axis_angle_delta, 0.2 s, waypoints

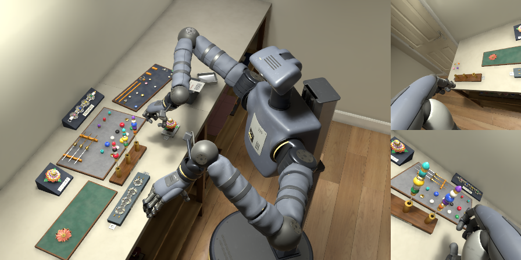R 455 -267 154, 3 -2 -100, 72 -69 4, 14, tips 17 27 106, 17 67 108, 6 43 74, -10 40 66, -21 39 60. L 531 300 374, 0 0 -100, -100 0 0, 96, tips 15 12 123, 21 -106 124, 4 -106 125, -13 -107 122, -28 -104 102. Base. Camera 676 1073 1420, -20 -69 -69, -96 27 1

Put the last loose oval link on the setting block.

right position: -0.2 -5.4 -0.1; rotation: -0.22 0.12 -0.97 1.0; gripper: 1.4; thumb: 0.0 0.0 0.0; index: 0.0 0.0 0.0; middle: -0.1 0.0 0.0; ring: 0.0 0.0 0.0; little: 0.0 0.0 0.0
left position: 0.0 0.0 0.0
base: 0.0 0.0 0.0
